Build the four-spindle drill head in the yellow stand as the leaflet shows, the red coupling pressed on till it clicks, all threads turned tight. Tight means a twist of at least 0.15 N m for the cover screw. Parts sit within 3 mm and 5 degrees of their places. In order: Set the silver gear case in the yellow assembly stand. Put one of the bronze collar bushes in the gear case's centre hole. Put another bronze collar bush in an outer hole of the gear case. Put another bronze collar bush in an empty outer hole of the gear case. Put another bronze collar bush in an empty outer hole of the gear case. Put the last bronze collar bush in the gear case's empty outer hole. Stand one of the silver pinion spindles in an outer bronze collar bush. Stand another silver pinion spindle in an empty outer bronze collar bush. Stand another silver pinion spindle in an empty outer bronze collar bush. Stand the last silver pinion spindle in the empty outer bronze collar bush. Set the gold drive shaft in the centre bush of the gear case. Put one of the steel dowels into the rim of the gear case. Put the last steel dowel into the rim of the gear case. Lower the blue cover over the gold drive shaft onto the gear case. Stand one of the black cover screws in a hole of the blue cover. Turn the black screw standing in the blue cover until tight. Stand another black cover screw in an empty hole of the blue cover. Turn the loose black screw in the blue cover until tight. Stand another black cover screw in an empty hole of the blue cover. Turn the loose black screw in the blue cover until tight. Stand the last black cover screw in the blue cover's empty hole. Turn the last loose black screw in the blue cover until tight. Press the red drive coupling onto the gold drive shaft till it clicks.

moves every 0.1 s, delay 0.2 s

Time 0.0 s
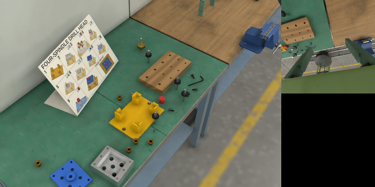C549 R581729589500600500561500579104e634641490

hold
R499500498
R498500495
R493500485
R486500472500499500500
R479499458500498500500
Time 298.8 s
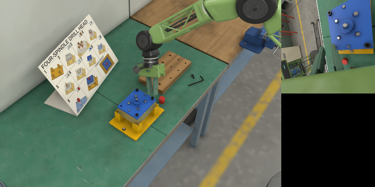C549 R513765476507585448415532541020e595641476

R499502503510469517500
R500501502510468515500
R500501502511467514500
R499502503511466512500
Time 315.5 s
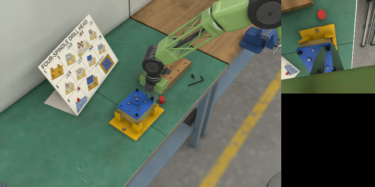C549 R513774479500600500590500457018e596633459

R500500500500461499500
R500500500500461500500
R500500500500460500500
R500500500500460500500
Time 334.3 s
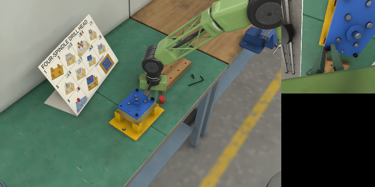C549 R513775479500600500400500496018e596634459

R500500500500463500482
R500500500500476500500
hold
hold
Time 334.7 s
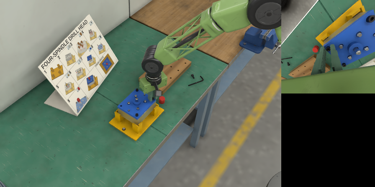C549 R512775479501600500415500448011e595634459

hold
hold
hold
hold
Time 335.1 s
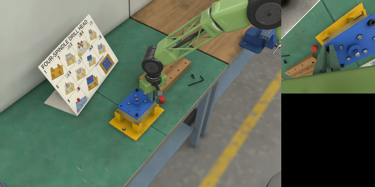C549 R512775479501600500415500447010e595634459

R500500500500516500500
R500500500500533500500
R500500500500539500500
R500500500500539500500
R500500500501539500500
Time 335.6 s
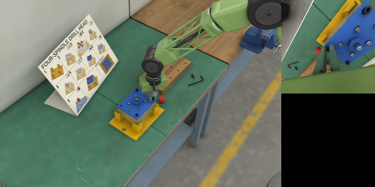C549 R512775479500600500401500485010e595634459

R500500500501540500500
R500500500500540500500
R500500500500539500500
R500500500500539500500
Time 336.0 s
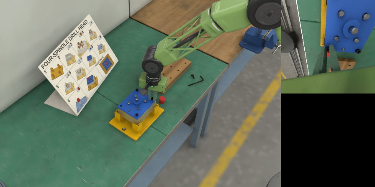C549 R512775479500600500410500544010e595634459

R500500500500539500500
R500500500500539500500
R500500500500539500500
R501500500500539500500
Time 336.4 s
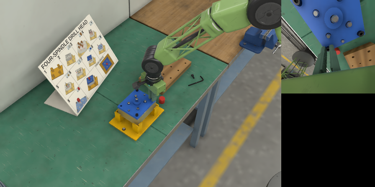C549 R512775479500600500451500587010e595634459

R501500500500539500500
R501500500500539500500
R501500500500540500500
R501500500500540500500
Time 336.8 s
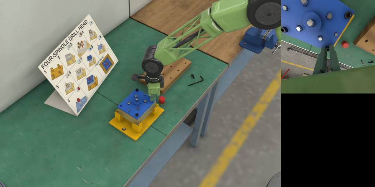C549 R512775479500600500509500600010e595634459

R501500500500539500500
R501500500500539500500
R501500500500539500500
R501500500500539500500
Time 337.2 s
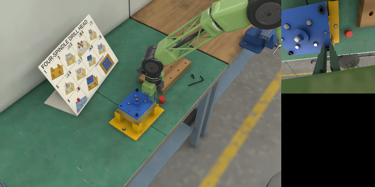C549 R512775479500600500564500577010e596634459

R500500500500539500500
R500500500500539500500
R500500500500539500500
R500500500500539500500
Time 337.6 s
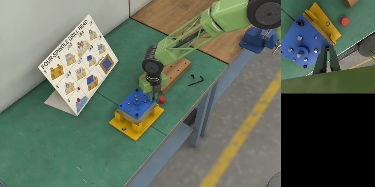C549 R512775479500600500596500527010e596634459

R500500500500539500500
R500500500500540500500
R500500500500540500500
R500500500500539500500
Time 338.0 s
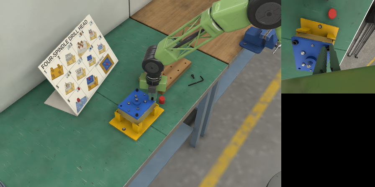C549 R512775479500600500594500467010e596634459

R500500500500539500500
R500500500500539500500
R500500500500539500500
R500500500500539500500
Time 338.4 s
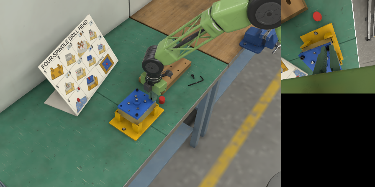C549 R512775479500600500559500419010e596634459

R500500500500539500500
R500500500500538500510
R500500500500524500508
R500500500500508500500
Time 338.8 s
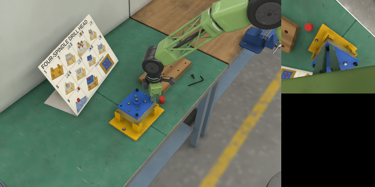C549 R512775479500600500504500400011e596634459

hold
hold
hold
R500500500500483500500
R500500500500466500500
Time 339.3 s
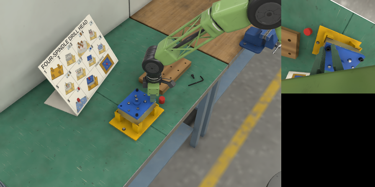C549 R512775479500600500497500400018e596634459

R500499500500460500500
R500499500500460500500
R500500500500460500500
R500501500500460500500
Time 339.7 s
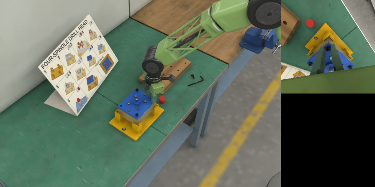C549 R512775479500600500551500414018e596634459

R500500500500460500500
R500500500500460500500
R500500500500460500500
R500500500500460499500
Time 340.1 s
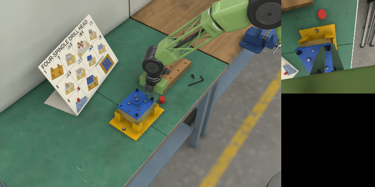C549 R512775479500600500591500459018e596634459

R500500500500460499500
R500500500500460500500
R500500500500459500500
R500500500500459500500
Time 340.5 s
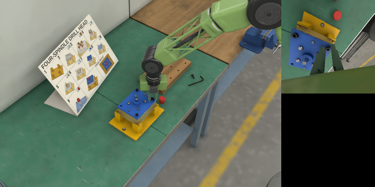C549 R512775479500600500599500512018e595634459

R500500500500460500500
R500499500500460500500
R500500500500460500500
R500501500500460500500
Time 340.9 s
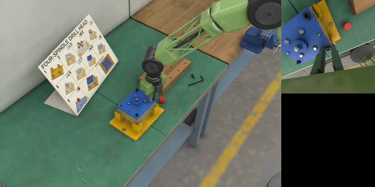C549 R513775479500600500574500568018e595634459

R500500500500460500500
R500499500500460500500
R500500500500460500500
R500500500500460500500
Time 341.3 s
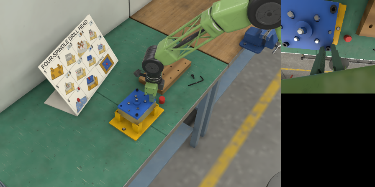C549 R512775479500600500513500599018e596634459

R500500500500460500500
R500500500500460500500
R500500500500460500500
R500500500500460500500
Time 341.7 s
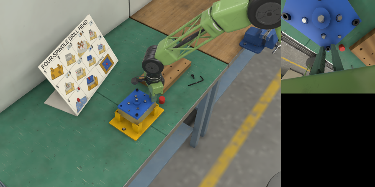C549 R512775479500600500453500588018e596634459

R500500500500460500500
R500500500500469500482
R500500500500485500500
hold
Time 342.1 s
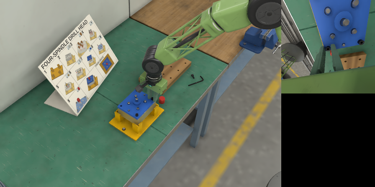C549 R512775479500600500416500554018e596634459

hold
hold
hold
hold
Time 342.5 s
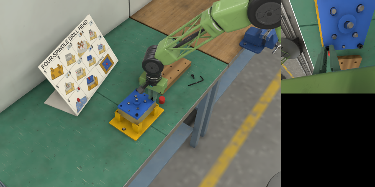C549 R512775479500600500412500547010e596634459

hold
R500500500500517500500
R500500500500534500500
R500500500500539500500
R500500500500539500500
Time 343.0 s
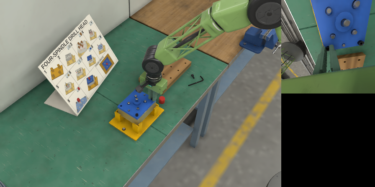C549 R512775479500600500422500562010e596634459

R500500500500540500500
R500500500500540500500
R500500500500540500500
R500500500500540500500
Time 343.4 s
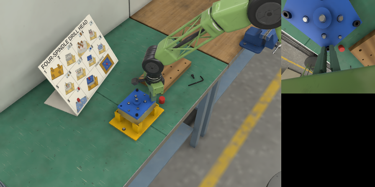C549 R512775479500600500472500596010e596634459

R500500500500539500500
R500500500500539500500
R500500500500540500500
R500500500500531500500
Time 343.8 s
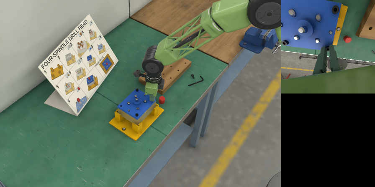C549 R512775479500600500539500592010e596634459

R500500500500514500500
hold
R500500500500501500500
hold
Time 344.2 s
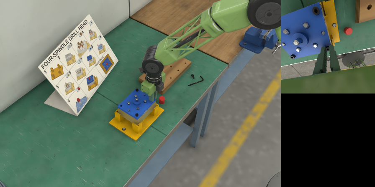C549 R512775479500600500562500578010e596634459

R500500500500507500500
R500500500500518500500
R500500500500526500500
R500500500500528500500
R500500500500522500500
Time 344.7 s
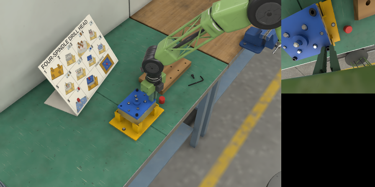C549 R513775479500600500575500566010e596634459

R500501500500511500500
hold
hold
R500501500500501500510
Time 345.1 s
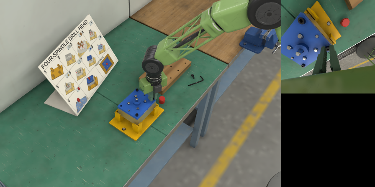C549 R512775479500600500589500546011e596634459

hold
hold
hold
R500499500
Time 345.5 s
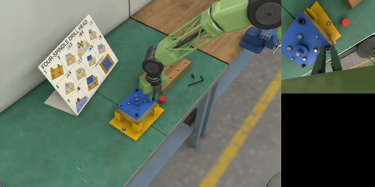C549 R512775479500600500589500546021e595634459

R500495500
R500491500
R500490500
R500491500
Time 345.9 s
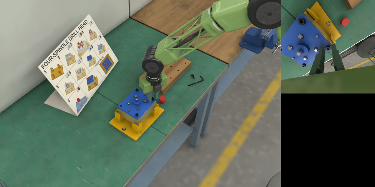C549 R513773479500600500589500545021e596633459

R500494500
hold
hold
R501496502500498500500
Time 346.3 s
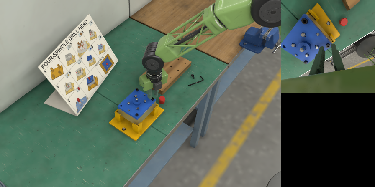C549 R513771479500600500589500545021e597631458

R503492504500495500500
R508493509499487500500
R513497515498480500500
R518499521498473500500
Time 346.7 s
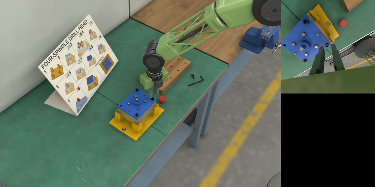C549 R514768481500600500584500554021e599630460

R521500524498468500500
R522500525498466500500
R522500526498467500500
R521500525498467500500
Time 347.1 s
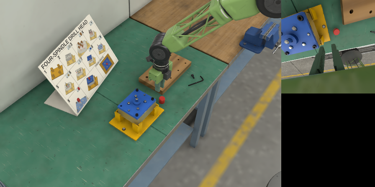C549 R523768491501600496551503586021e604627467

R521500525498467501500
R521500525498466501500
R522499525498466501500
R521500525498467501500
